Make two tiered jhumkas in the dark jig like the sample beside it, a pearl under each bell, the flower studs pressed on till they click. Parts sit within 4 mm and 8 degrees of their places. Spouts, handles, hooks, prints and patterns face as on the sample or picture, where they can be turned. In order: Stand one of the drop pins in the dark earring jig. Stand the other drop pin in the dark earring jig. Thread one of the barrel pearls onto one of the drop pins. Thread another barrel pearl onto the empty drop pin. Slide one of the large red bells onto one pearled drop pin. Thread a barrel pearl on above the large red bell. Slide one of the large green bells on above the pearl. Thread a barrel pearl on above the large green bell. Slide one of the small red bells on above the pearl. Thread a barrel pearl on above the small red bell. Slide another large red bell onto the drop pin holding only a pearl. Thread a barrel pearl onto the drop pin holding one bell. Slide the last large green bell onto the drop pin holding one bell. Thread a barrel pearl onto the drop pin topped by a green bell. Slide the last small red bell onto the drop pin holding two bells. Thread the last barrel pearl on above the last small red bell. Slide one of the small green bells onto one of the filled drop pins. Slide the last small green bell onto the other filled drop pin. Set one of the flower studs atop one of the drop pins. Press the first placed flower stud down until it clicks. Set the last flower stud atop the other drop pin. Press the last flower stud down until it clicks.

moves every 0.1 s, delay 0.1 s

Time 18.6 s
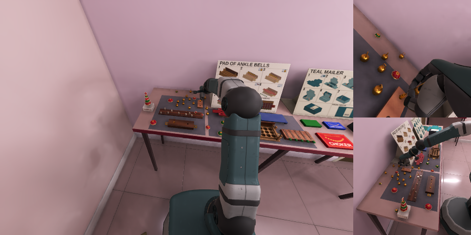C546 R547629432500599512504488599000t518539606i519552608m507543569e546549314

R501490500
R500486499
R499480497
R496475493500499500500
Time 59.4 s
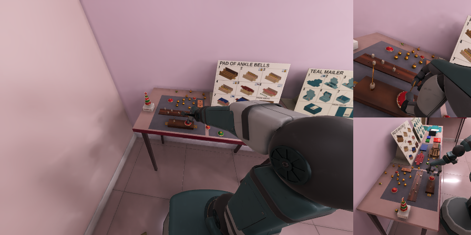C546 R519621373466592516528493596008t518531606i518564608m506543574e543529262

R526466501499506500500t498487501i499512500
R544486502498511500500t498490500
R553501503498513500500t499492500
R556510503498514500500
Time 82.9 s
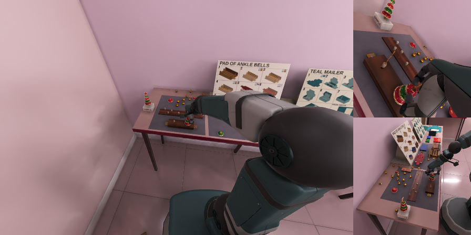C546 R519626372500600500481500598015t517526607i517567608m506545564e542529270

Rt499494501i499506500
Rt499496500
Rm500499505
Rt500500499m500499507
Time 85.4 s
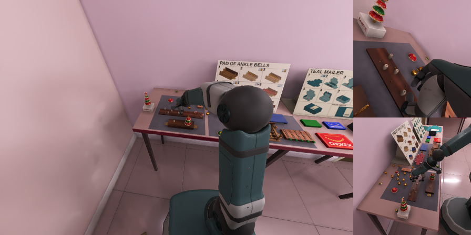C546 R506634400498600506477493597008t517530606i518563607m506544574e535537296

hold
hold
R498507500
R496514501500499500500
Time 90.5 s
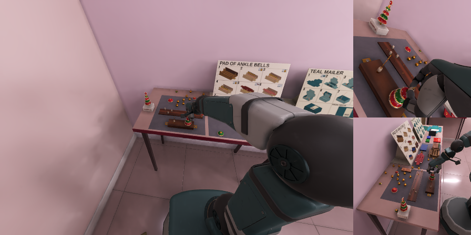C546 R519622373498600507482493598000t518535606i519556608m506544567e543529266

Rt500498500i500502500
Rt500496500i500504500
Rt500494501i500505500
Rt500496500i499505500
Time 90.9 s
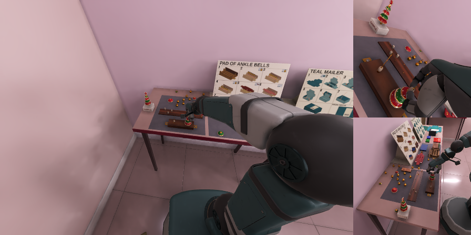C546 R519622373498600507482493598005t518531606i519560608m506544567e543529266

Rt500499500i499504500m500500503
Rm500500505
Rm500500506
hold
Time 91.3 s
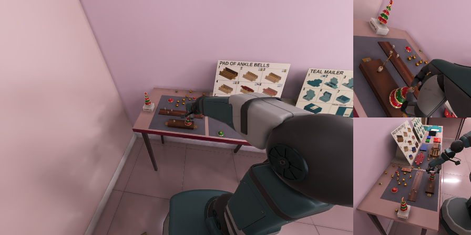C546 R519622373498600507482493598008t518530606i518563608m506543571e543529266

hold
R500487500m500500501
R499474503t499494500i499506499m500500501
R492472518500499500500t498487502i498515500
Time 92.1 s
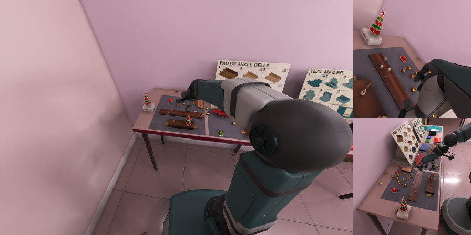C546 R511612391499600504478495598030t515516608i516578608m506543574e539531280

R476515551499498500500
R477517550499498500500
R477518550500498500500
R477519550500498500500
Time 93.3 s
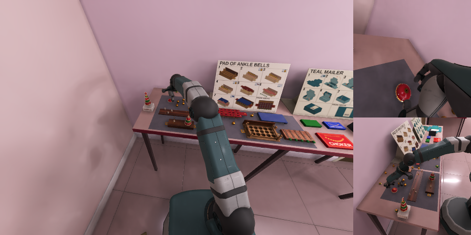C546 R489636438500600500473500596030t516516607i516578608m506543574e524567328

hold
hold
R500500500500500500500
R500501500
R498508501
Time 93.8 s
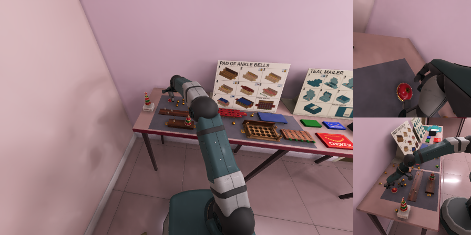C546 R489636438500600500473500596030t516516607i516578608m506543574e524567328

R496514501
R497515501
R499511500
R501506500
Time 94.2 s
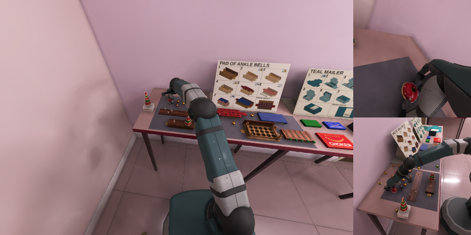C546 R488642438500600500473500596030t516516607i516578608m506543574e524569329

hold
Rt501503499i501495500
R500502500t501505499
hold
Rt500505500i500495500
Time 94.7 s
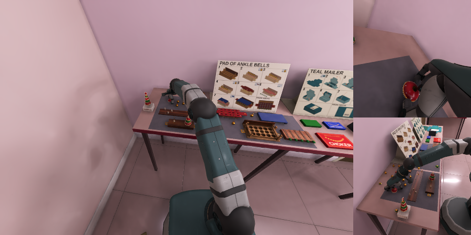C546 R488642439500600500473500596025t516519606i517574607m506543574e524569329

Rt500503500i500495500
Rt500498500i500499500
Rt500501499i500498499m500500499
Rt500504499i501496499m500500497
Rt500505499i501496499
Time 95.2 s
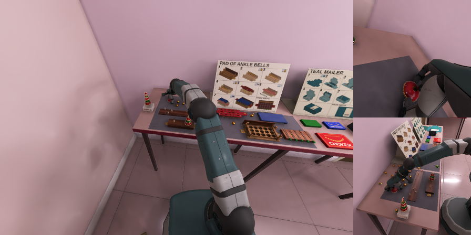C546 R488642439500600500473500596024t516519606i517573607m506543574e524569329

Rt500505499i501495499m500500497
Rt501506499i501494499m500500497
Rm500500497
Rm500500497
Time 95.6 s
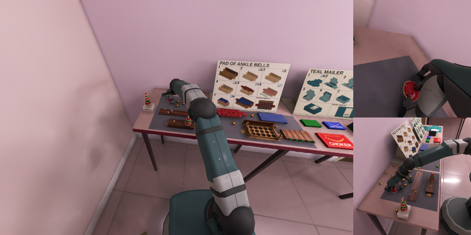C546 R488642439500600500473500596023t516520606i517573607m506544570e524569329

hold
Rt500506498m500500497
R500499500
R500489500t500505499i500495499m500500497
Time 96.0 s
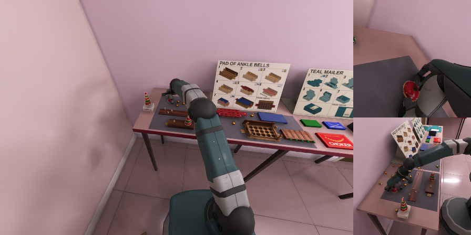C546 R488642438500600500473500596023t517520607i517573608m506544566e524569329

R500477499m500500497
R501465491t500504499m500501498
R503460482500499500500
R505465468
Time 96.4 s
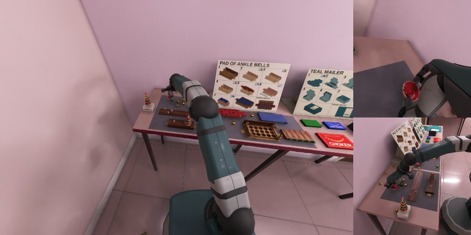C546 R489631436500600500472500596023t517520607i516573608m506544563e524565326

R506475456500499500500i501496499
R506481451
R507482451499499500500
R507482451499498499500
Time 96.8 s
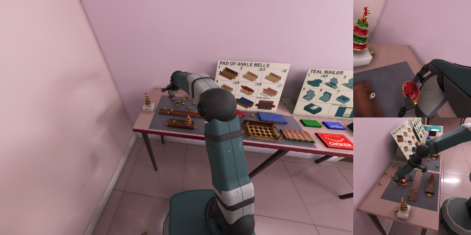C546 R491620416499600501471499596024t517520607i517573608m506544563e529545307

R506481450
R506483450499498500500m500500501
R506486450
R507490450499498500500
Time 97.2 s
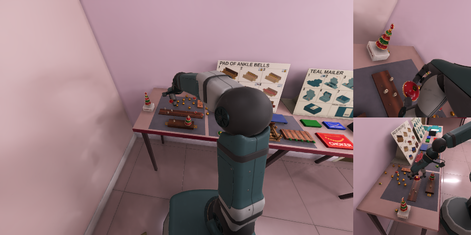C546 R494613394500600501468499595024t517520607i517573608m506544564e534534288

R507494451499498500500
R505501459499498500500
R503506470
R501508485499499499500
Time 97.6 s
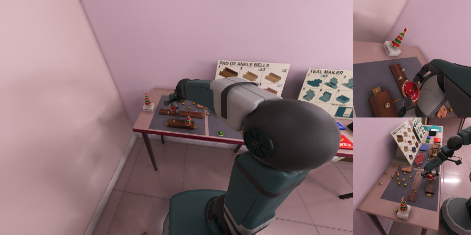C546 R497612377499600501466499594024t517520607i517573608m506545564e539530273

R500506495
R500504499
hold
hold
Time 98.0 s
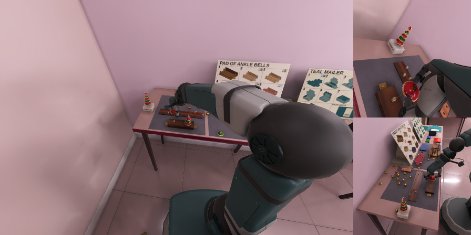C546 R497614376500600500465500594024t517520607i517573608m506545564e539530272

hold
R500506500
R500512500
R501513500
R501512500
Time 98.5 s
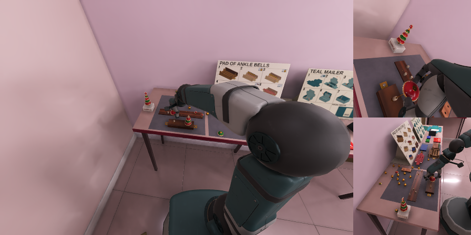C546 R497617376500600500465500594024t517520607i517573608m506545564e539530274

R501510499
R500510500
R500517500
R500525500
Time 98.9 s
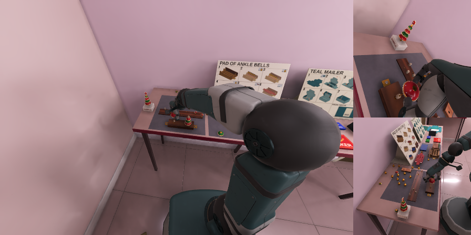C546 R497621376500600500465500594024t517520607i517573608m506545564e538530275

R500528500
R500526500
R500519500
R500511500t500503499i500497499
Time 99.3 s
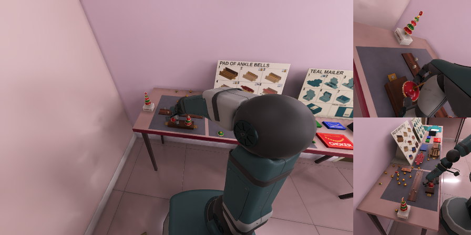C546 R497633376500600500465500594024t517520607i517573608m506545564e536532281

Rt500501500i500499500
Rt500499500i500501500
Rt499497500i500503500
Rt498495501i500505500
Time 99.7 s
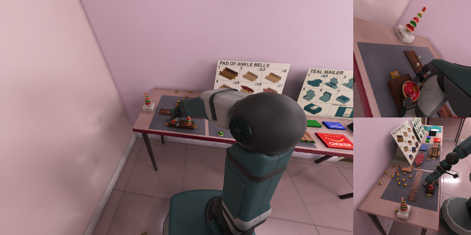C546 R497635376500600500465500594024t517520607i517573608m506545564e536532282

Rt499496501m500500501
Rt500498500i499503500m500499505
Rm500499507
Rm500499507
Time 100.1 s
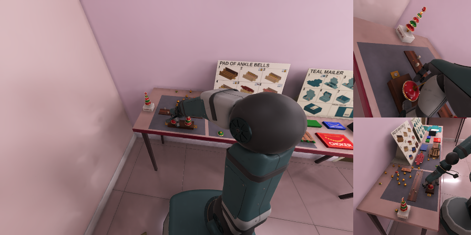C546 R497635376500600500465500594030t516516607i516578608m506544567e536532282

Rm500500505
Rm500500503
hold
Rm500500501
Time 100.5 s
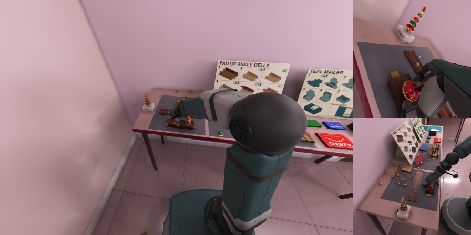C546 R497635376500600500465500594030t516516607i516578608m506543573e536532282

R500498500
R500487500
R500472500
R500457500
R499449503500501501500t501505500i501494500
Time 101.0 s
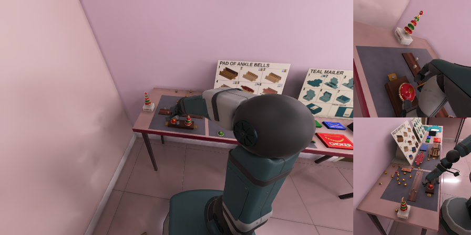C546 R497627376500600500465500594030t516516607i516578608m506543574e538531276

R495458515500504503500t501512499i501488500
R490474530501506505500i501488500
R486495541501508507500t501510500
R485511543502508507500t501505500i501495500
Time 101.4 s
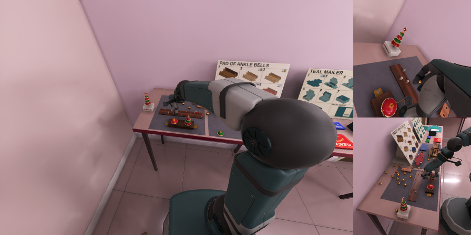C546 R494612384495600501471498596014t517526606i517567608m506543574e536532281

R487529538502507507500t501503500
R489541530502506506500t499494499i500497499
R493543519501504504500t499496499i500495498m500500498
R496537511501502502500t500499500i500499500m500500501
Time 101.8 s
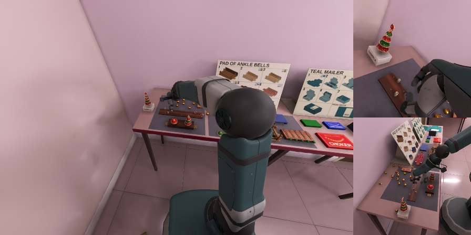C546 R489622398487599503481494598010t518529606i518564608m506543574e532536293

R499525505501501501500t500503500i500498500m500500499
R500514501t500504499i500498499m500500497
Rt501500500i500501500m500500501
Rt501502501
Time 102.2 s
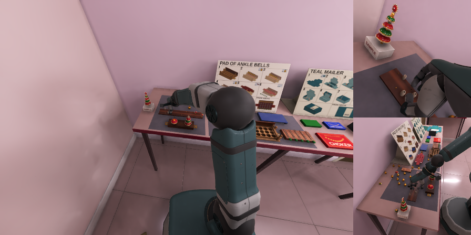C546 R488634401485599504483493598008t517529606i518561607m506543572e530540299

R500500500t500501501m500500502
Rm500501501
R500501500
R497507501
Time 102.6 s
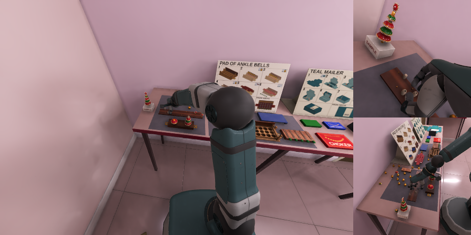C546 R488634401485599504483493598008t517530607i518563607m506543574e530540299

R494513501500499500500
R494515501
R498512500
R500506500
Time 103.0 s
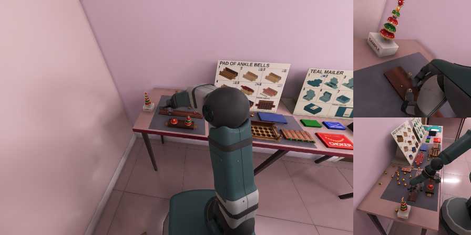C546 R486639401485599504482493598008t517530607i518563607m506544574e528542302

hold
hold
Rt500505500i500496501
hold
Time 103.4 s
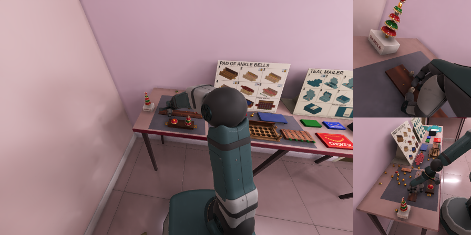C546 R486640401485599504482493598007t517531607i518563608m506544574e528542302

Ri500495500
Ri501494500
Rt500501500i501494500
Rt500497499i500499499
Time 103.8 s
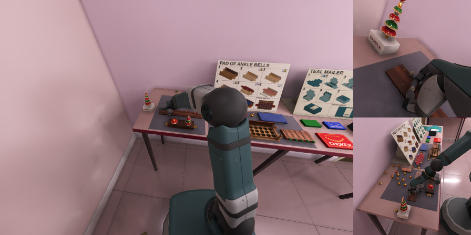C546 R486640401485599504482493598001t517535607i518557609m506544574e528542302

Rt500500498i500499498m500500498
Rt501501498m500500497
Rt501503499i500498499
Rm500500497
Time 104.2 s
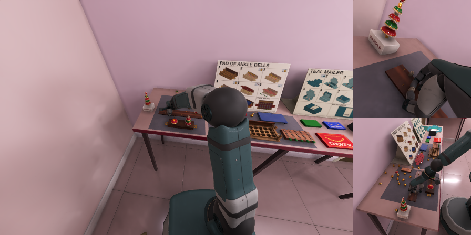C546 R486640401485599504482493598001t518534605i519556607m507544572e528542302

Rm500500497
Rm500500497
Ri500497499m500500497
hold
Rt500502499m500500498
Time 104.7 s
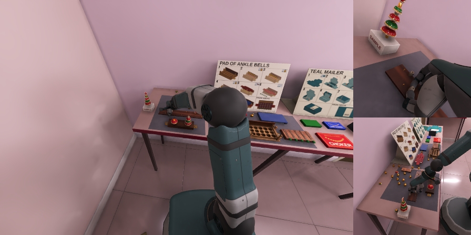C546 R486640401485599504482493598000t518535606i519556608m507544568e528542302

R500498500
R500487500
R501474499
R503461494
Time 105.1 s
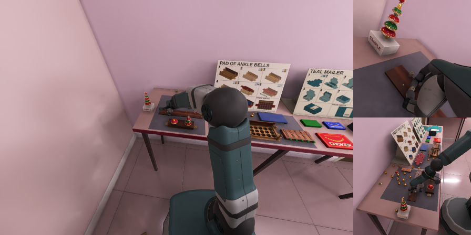C546 R486636401485599504482493598000t518535606i519556608m507544567e529540300

R505454488
R509453480
R512457472
R516468463
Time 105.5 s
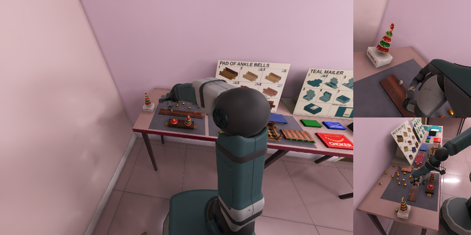C546 R489618395485599504482493598000t518535606i519556608m507544567e534533286

R518482458500501500500
R516495463
R512504472
R507508484
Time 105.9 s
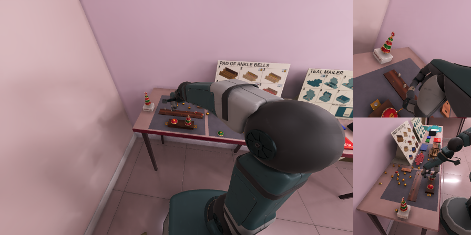C546 R495611379485599505483492598000t518535606i519556608m507544567e540529271

R503507494
hold
R500502500
hold
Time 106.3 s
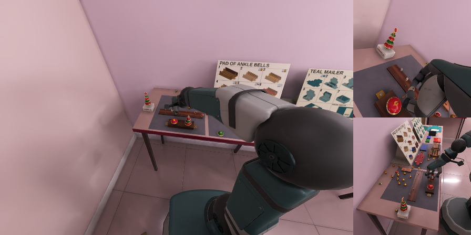C546 R497614376485599505483493598000t518535606i519556608m507544567e540529270

hold
R500505500
R501509500
R501510499
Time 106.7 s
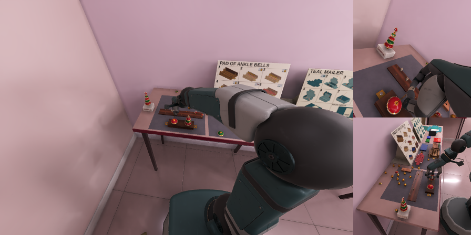C546 R497614376485599505483493598000t518535606i519556608m507544567e540529270

R501509499
R500516500
R500524500
R500528500
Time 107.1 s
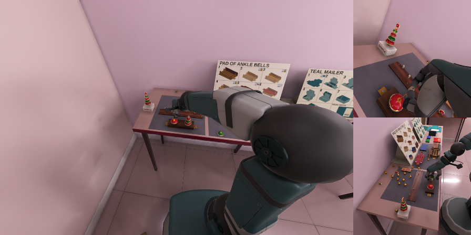C546 R497621376485599505483493598000t518535606i519556608m507544567e539530273

R500525500
R500519500
R500511500t500501500
Ri500499500
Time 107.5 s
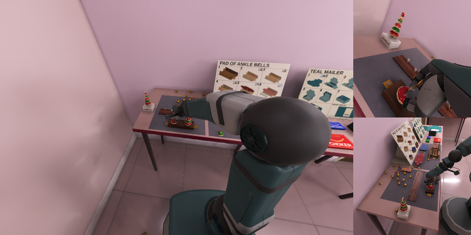C546 R497630376485599505483493598000t518535606i519556608m507544567e537531278

R501501500t500499500i500501500
Rt500496501i500503500
Rt500494501i499505499
hold
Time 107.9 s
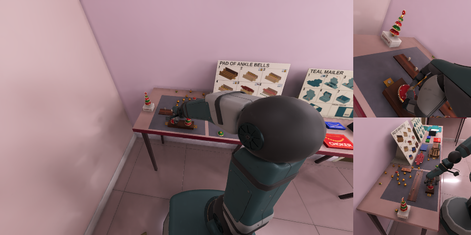C546 R497631376485599505483493598003t518532606i519558608m507544567e537531278

Rt500499499i499505500m500500503
Rt500501499m500500505
Rm500500506
Rt500501500
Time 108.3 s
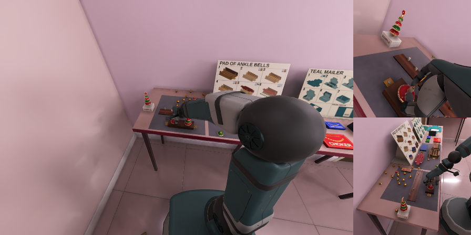C546 R497631376485599505483493598009t518530606i518563608m507544570e537531278

Rm500500503
hold
hold
R500486500
R500470500
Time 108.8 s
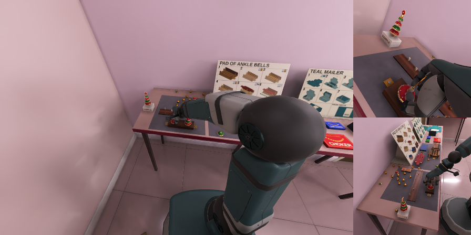C546 R497631376485599505483493598008t518530606i518564608m507544574e538531277

R503456499500501500500
R510453497499502500500t499494500i499506500
R527467493499504498500t498488501i498512500
R545485488499506497500i499511500
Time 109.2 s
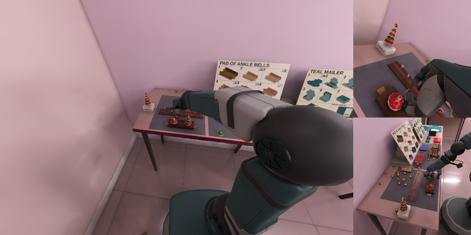C546 R500613375485599505485493599012t517528606i517566608m507544574e542529266

R553497485499508496500t499493500
R555500485499509496500
R557502485498509496500
R558505485498510496500
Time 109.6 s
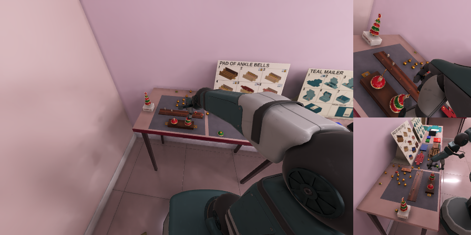C546 R522611369490599505496495600026t516518606i516575608m507544574e544529256

R557511486498510496500
R555517486498510496500
R554522486498511497500
R554525486498511497500
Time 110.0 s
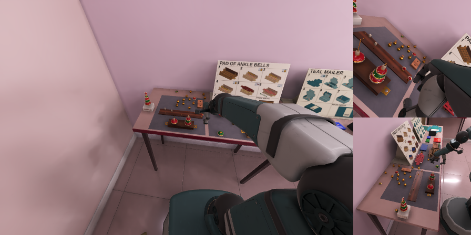C546 R541615363495600503509497600026t516518606i516576608m507544574e544529252

R554527486498511497500
R551528487498510497500
R539530490498508498500
R525531494
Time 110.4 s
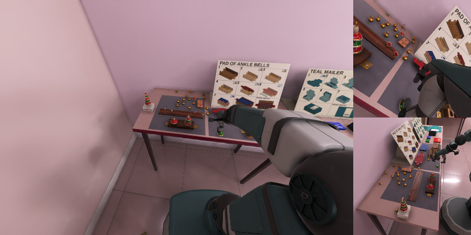C546 R562626358498600501524499597026t516518606i516576608m507544574e543529254

R513525497499502499500
R506514498
R503506498
hold
